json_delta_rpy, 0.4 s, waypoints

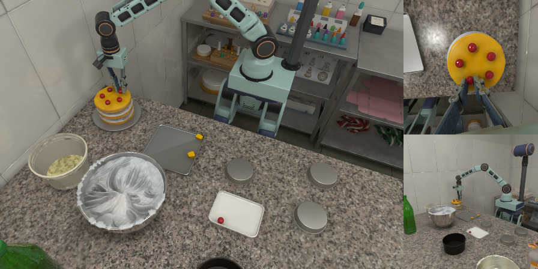R 361 -494 999, 0 0 -100, 17 -98 0, 17. Base. Camera 1096 137 1784, -61 -22 -76, -37 93 3

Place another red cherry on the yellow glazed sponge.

{"arm": {"position": {"x": -0.5, "y": 0.9, "z": 0.0}, "grip": 0.20}, "base": {"forward": 0.0, "left": 0.1, "turn_left": 0.0}}
